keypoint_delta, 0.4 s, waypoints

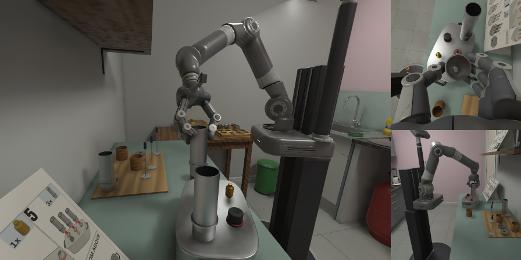R 17 142 531, 17 81 -56, -95 -2 -31, 46, tips 0 -33 176, 30 28 177, 0 36 179, -30 28 178. Base. Camera 419, 1 24 97, 100 -4 0

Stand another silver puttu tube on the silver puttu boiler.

R517501425484501495512501505t500510498i500499500m500487498r500499500
